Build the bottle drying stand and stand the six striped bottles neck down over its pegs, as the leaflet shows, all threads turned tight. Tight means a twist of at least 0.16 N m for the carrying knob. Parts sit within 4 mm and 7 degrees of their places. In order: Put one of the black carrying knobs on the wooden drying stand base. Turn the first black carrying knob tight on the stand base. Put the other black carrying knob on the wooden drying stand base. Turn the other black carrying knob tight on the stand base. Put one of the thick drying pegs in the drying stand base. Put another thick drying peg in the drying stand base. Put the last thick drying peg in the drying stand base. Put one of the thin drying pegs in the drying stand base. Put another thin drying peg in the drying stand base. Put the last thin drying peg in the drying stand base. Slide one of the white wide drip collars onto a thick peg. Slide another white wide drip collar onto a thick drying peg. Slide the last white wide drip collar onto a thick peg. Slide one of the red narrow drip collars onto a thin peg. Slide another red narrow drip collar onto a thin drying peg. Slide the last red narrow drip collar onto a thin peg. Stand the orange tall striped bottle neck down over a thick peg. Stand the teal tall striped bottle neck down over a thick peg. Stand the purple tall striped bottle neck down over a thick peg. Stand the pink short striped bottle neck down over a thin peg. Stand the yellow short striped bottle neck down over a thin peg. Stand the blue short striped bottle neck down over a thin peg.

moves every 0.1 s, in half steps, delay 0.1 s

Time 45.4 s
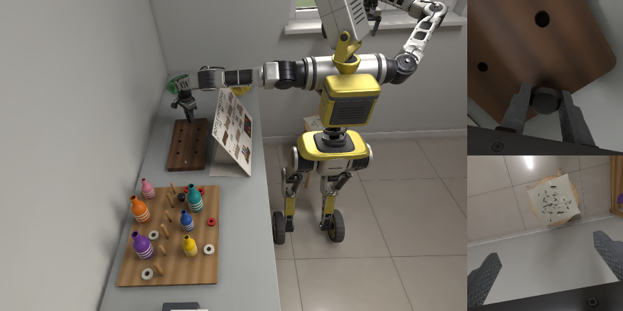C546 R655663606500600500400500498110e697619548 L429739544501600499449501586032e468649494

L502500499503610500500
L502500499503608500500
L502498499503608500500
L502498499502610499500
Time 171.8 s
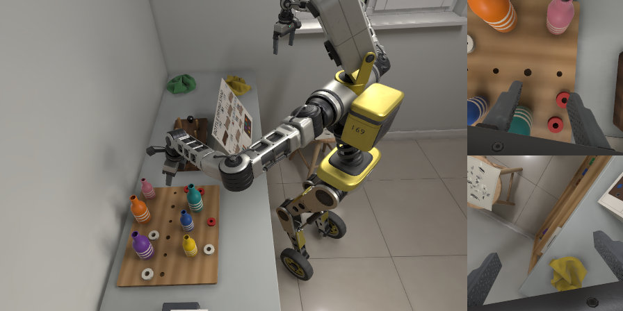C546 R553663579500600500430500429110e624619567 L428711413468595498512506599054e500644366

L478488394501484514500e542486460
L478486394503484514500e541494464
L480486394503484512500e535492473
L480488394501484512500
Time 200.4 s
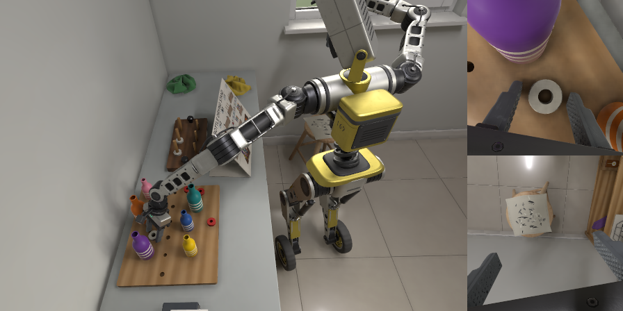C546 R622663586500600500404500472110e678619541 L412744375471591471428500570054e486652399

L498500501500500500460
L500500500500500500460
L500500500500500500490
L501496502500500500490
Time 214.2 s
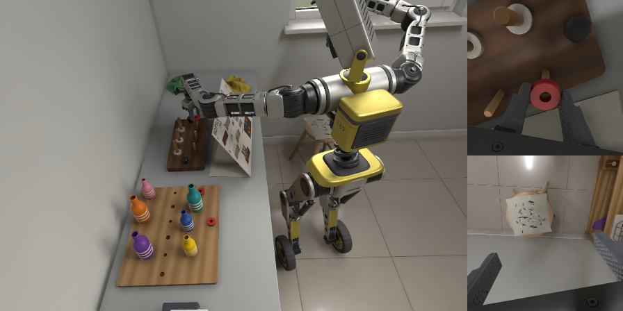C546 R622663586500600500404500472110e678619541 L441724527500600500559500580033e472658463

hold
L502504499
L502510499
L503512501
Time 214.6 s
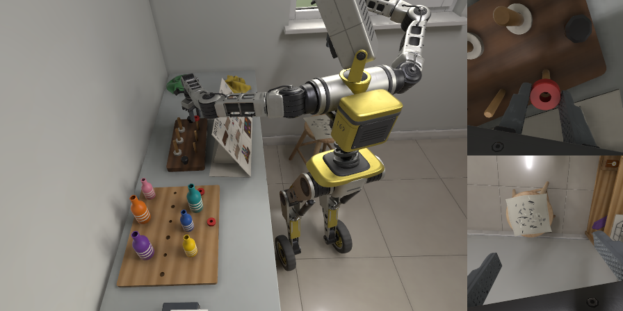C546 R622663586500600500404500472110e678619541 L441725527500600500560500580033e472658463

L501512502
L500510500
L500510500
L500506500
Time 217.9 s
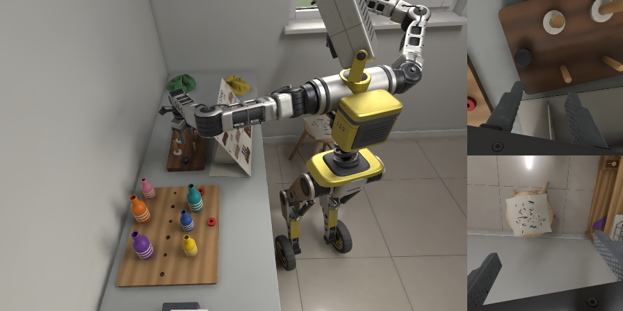C546 R622663586500600500404500472110e678619541 L439711470500600501541499591049e478637412

L527482394500488500500
L533482396499488498500e560464428
L535484397499488498500e564472432
L538484398499490498500e570472436
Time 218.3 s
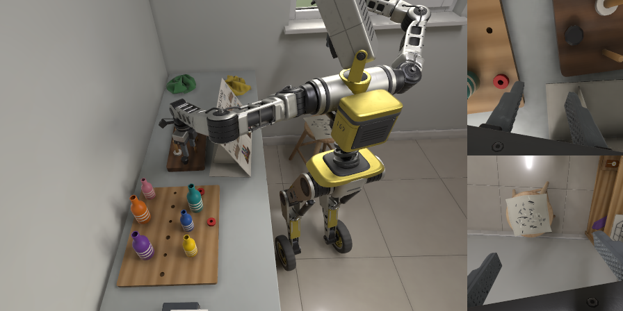C546 R622663586500600500404500472110e678619541 L446707447500600501532499595049e491629395

L541484401498490501500e575472443
L544484406498488501500e578476448
L537488425499490498500
L527492447499494498500
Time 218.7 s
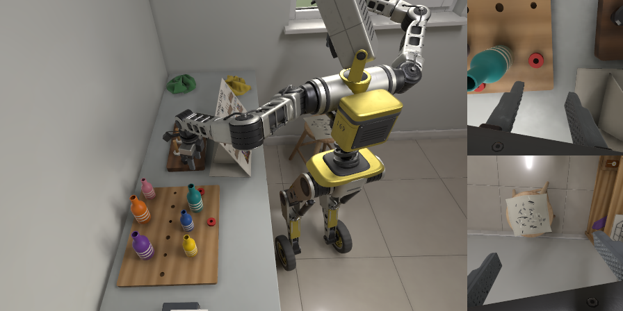C546 R622663586500600500404500472110e678619541 L454704429500600500525500597049e504624386

L512496473
L503498492
hold
hold
hold
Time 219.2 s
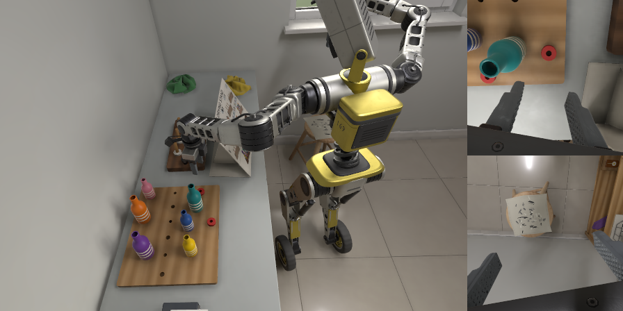C546 R622663586500600500404500472110e678619541 L457703424500600500524500597049e510623383

B500500501
B500500511
B500500527
R497500499 L501500497 B500500544
B500500556
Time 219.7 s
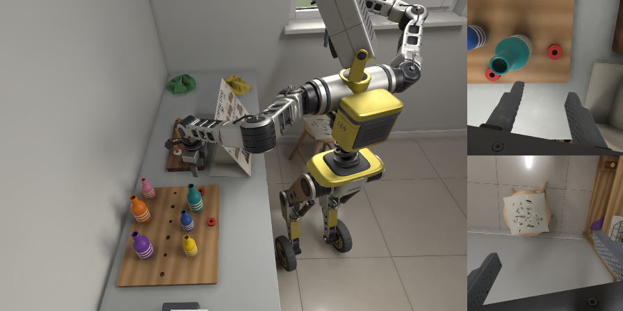C546 R615663587500600500406500467110e671619547 L458703416500600500518500598049e516623376

R497500499 L499500498 B500500560
R498500501 L499500498 B500500555
B500500543
R502500502 L500500502 B500500526
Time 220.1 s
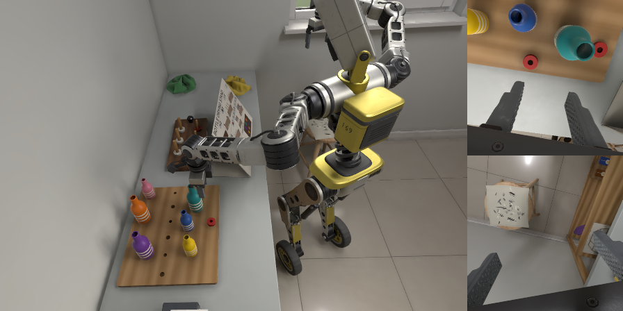C546 R593663587500600500412500452110e657619555 L465703395500600500503500600049e526623366

hold
R504500501 L499500504500500500500
hold
hold
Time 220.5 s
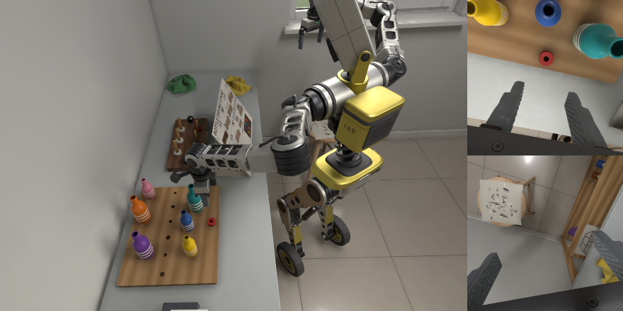C546 R587663587500600500414500449110e652619558 L468703389500600500498500600049e530623362

hold
L500520500
L500542502
L500562502
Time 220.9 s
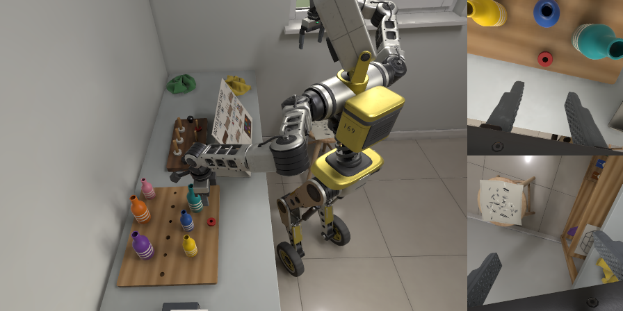C546 R588663587500600500414500449110e653619558 L468705389500600500498500600049e529623363

L500572500
L500572500e476528500
L500568500
L500566500
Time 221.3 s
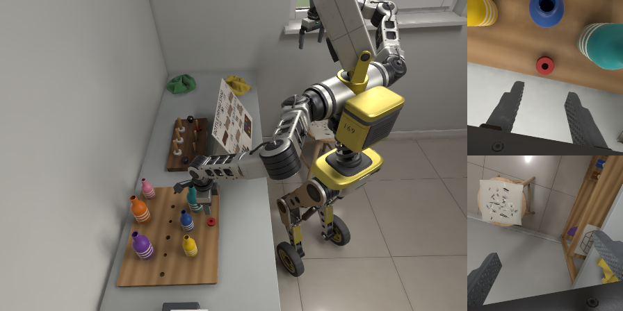C546 R588663587500600500414500449110e653619558 L468721389500600500498500600049e522629363

L500564498
L500554500
L500542500e484522503
L500524500e492514501
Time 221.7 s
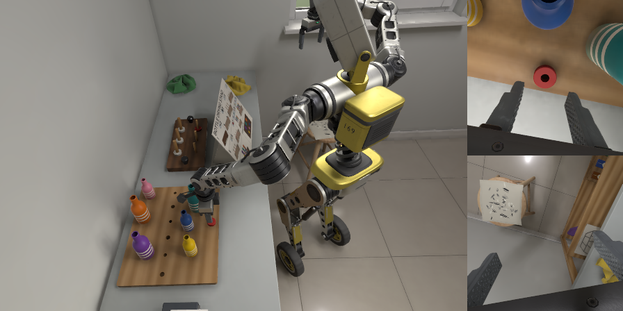C546 R588663587500600500414500449110e653619558 L468734389500600500498500600049e517634364

hold
hold
hold
hold
L500514500
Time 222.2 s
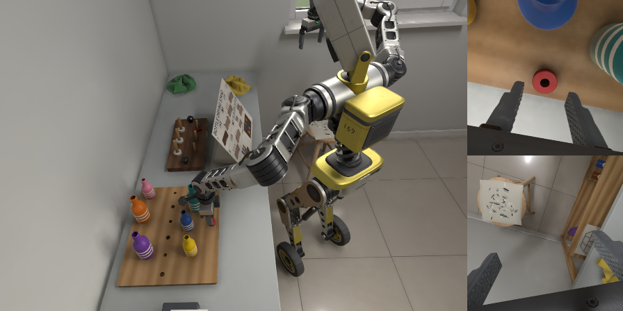C546 R588663587500600500414500449110e653619558 L468736389500600500498500600049e517634364

L500528500
L500536500
L500536500
L500528500
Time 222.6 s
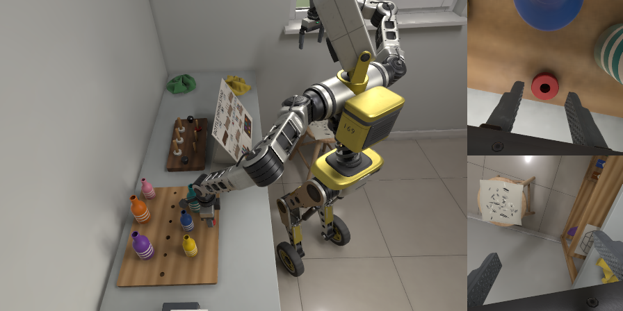C546 R588663587500600500414500449110e653619558 L468742389500600500498500600049e513637366

L500518500
L500508498
L500502500
hold
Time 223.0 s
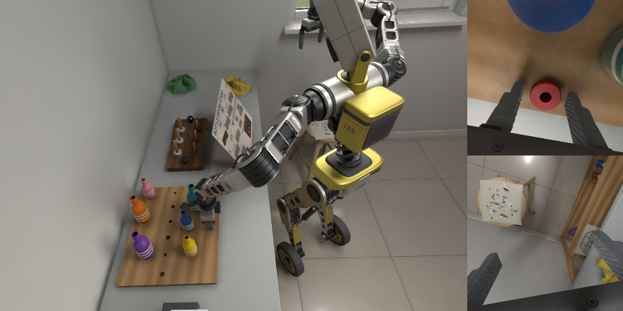C546 R588663587500600500414500449110e653619558 L468745389500600500498500600049e511638366

L500500502500500500460
L500500500500500500460
L500500500500500500460
L500500500500500500490
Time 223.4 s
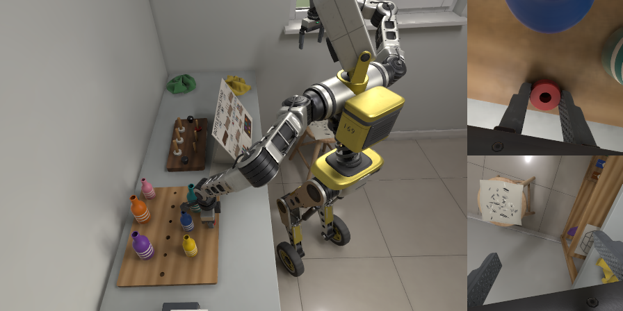C546 R588663587500600500414500449110e653619558 L468746389500600500498500600034e511638366

L500496500500500500490e509504494
L500476500500500500490
L500452500
L502432498
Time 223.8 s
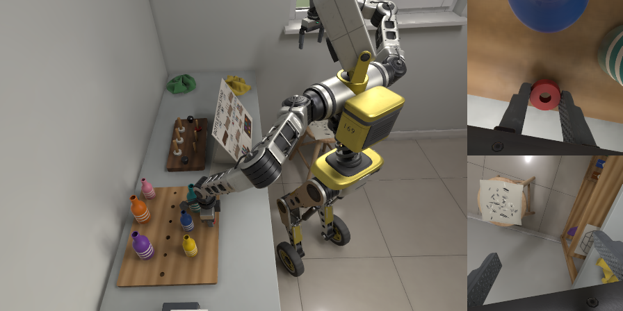C546 R588663587500600500414500449110e653619558 L468740389500600500498500600034e515636365

L500418500
L499412504500502500500e541468489
L499410508e539472492
L496410515500502500500e528472497
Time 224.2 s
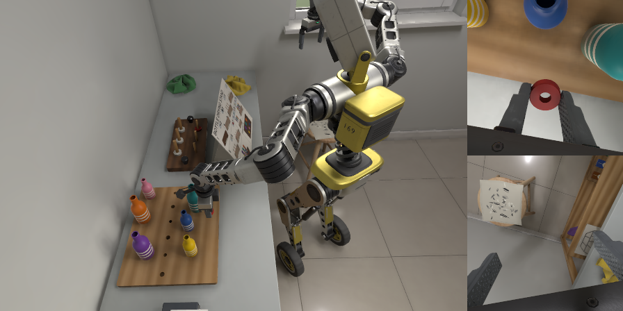C546 R588663587500600500414500449110e653619558 L468724390500600500499500600034e521630363

L494410525502504500500e518474501
L489416542502506500500e501480506
L483426559500510498500e483486509
L479448581500512498500
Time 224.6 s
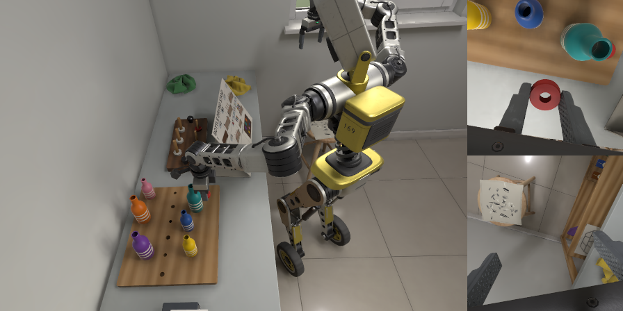C546 R588663587500600500414500449110e653619558 L465703398500600500504500600034e524624364

L475470595500514500500
L472484602500516500500
L471488604502516500500e423524535
L471490606502516500500e421532539
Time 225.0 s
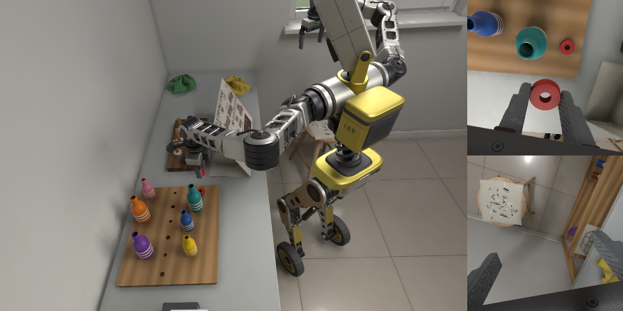C546 R588663587500600500414500449110e653619558 L459698420500600500515500599034e509626370

L473488606500516500500e421534548
L473490604500518500500e422538555
L473490604500518500500
L471490604500516502500
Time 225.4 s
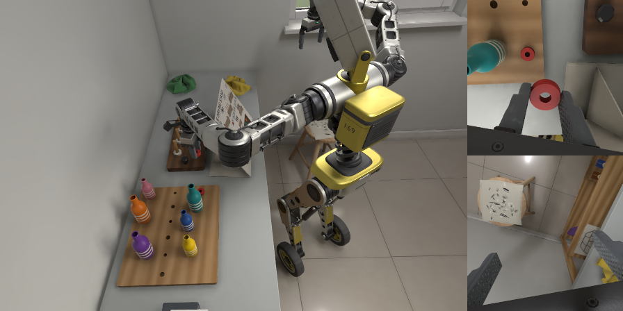C546 R588663587500600500414500449110e653618558 L453696443500600500528500596034e492634382

L473490604500516500500
L473490604502516500500
L473492604502516502500
L474502602500516502500
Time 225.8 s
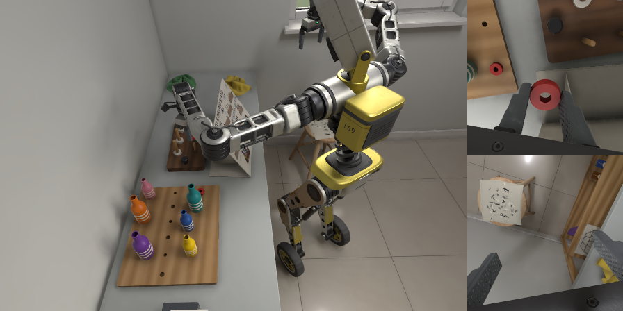C546 R588663587500600500414500449110e653618558 L448694463501600500538500593034e481643396

L475516593500514500500
L480540574500512500500
L486560553500508502500
L491572532500506502500
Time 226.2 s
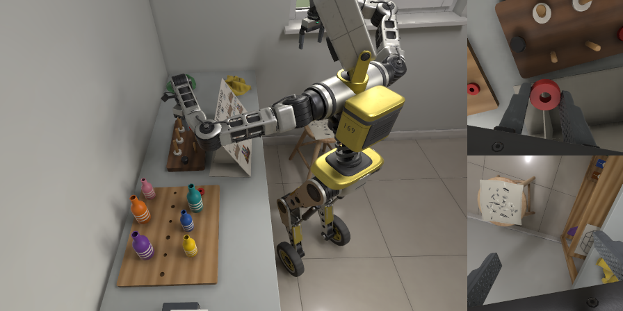C546 R588663587500600500414500449110e653618558 L443699481501600500547500588034e474653415

L495576517
L497576507
L498572502
L500562500
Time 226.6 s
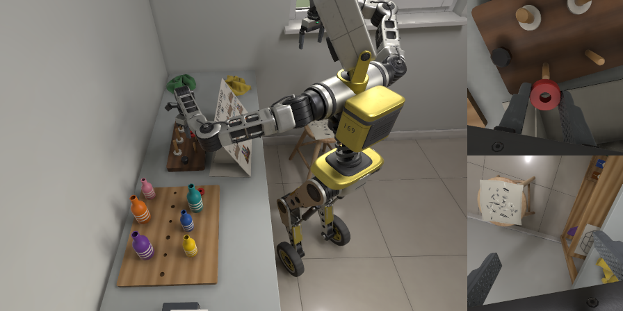C546 R588663587500600500414500449110e653618558 L442718485500600500549500587034e474659420

L500548500
L500528500
hold
hold
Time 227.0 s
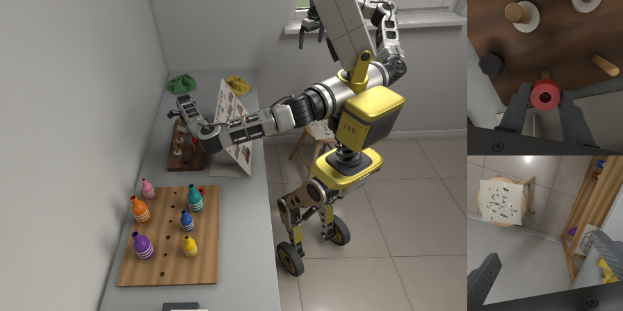C546 R588663587500600500414500449110e653618558 L442724485500600500549500587034e475661421

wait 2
L502504500
L504508499
L504512499
L502512500
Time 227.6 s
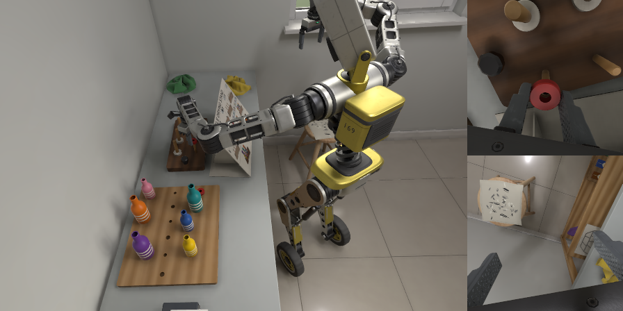C546 R588663587500600500414500449110e653618558 L442725485500600500549500587034e475662421

L500510500
L500510500
hold
L500502500
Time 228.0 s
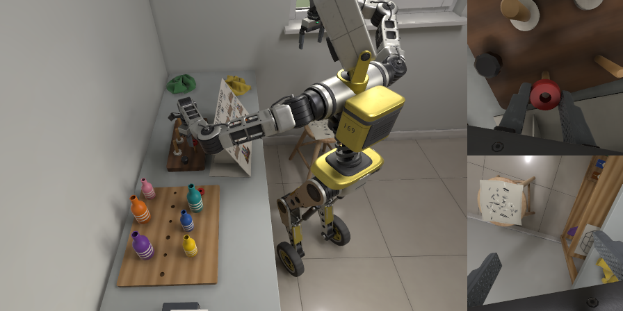C546 R588663587500600500414500449110e653618558 L443728485500600500549500587034e475662421

hold
hold
L500518500
L500536500
L500548500
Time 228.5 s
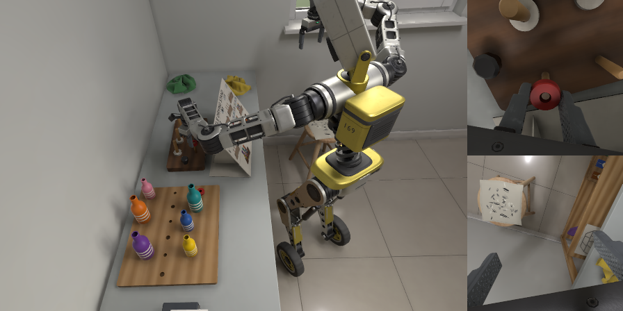C546 R588663587500600500414500449110e653618558 L443731484500600500549500587034e475664422

L500550500
L500546500
L500538502500500502516
L500522500
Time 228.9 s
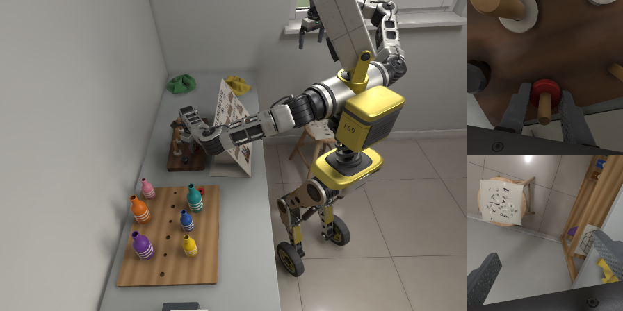C546 R588663587500600500414500449110e653618558 L443741485500600500549500587034e476667424

hold
L500500500
hold
hold
L500476500
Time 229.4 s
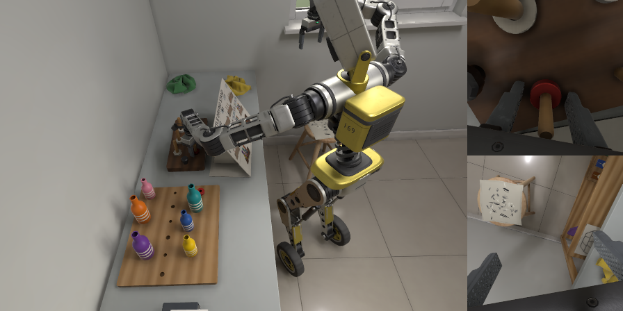C546 R588663587500600500414500449110e653618558 L443743485500600500549500587050e476668424

L500450500
L500428500
L500418498
L494410491500496502500
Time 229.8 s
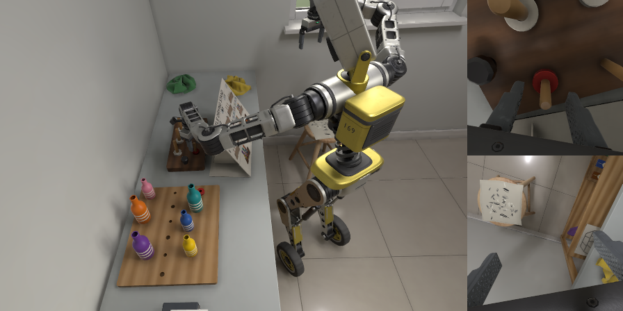C546 R588663587500600500414500449110e653618558 L443728484499600500548500587050e475663421

L490412479499490504500
L485416460496480511500
L478420443494474515500
L479430433495470517500
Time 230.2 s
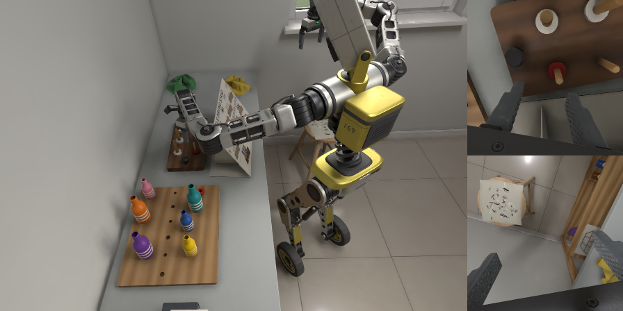C546 R588663587500600500414500449110e653618558 L439710476492600497536506593050e475655413

L482442428495468517500
L488458427496466515500
L492472424498466512500
L499488423500466510500
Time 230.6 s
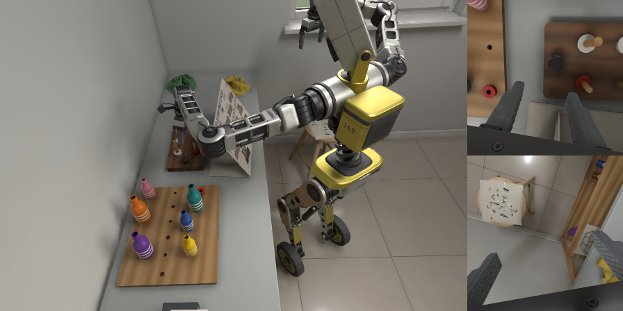C546 R588663587500600500414500449110e653618558 L437700460481598491511511599050e479646400

L507504422502464510500
L516522422503464508500e535460443
L522538425505464505500e536466449
L531552430507464503500
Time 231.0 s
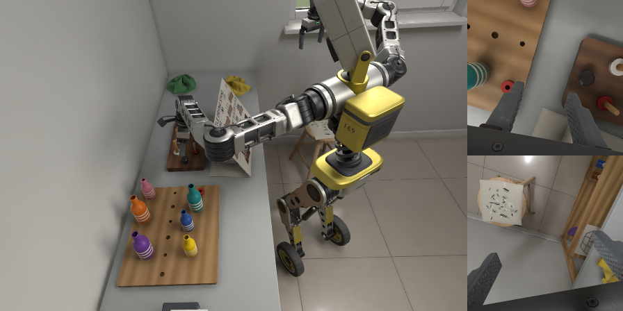C546 R588663587500600500414500449110e653619558 L440704443478597488483508598050e486638388

L538564435507464503500
L541576443508466501500
L542580448508468499500
L538582457508472499500
